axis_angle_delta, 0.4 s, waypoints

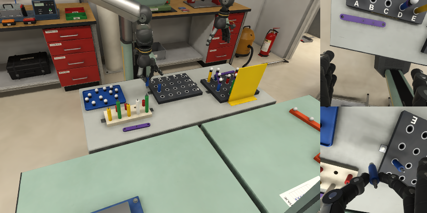R 499 -215 980, -1 7 -100, -26 96 7, 11, tips 0 -14 145, 23 83 143, 0 14 146, -23 83 143. L 415 318 1052, 0 0 -100, 0 -100 0, 126, tips 0 76 145, 23 -74 147, 0 -74 147, -23 -74 147. Base. Camera 1276 -611 1540, -64 40 -65, 50 87 4

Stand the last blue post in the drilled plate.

right position: -7.3 11.1 -2.1; rotation: 0.04 0.06 -1.00 8.7; gripper: 0.0; thumb: 0.0 1.5 -0.7; index: 0.0 0.4 -0.4; middle: 0.0 -2.3 -1.1; ring: 0.0 0.4 -0.4
left position: 0.0 0.0 0.0
base: 0.0 0.0 0.0
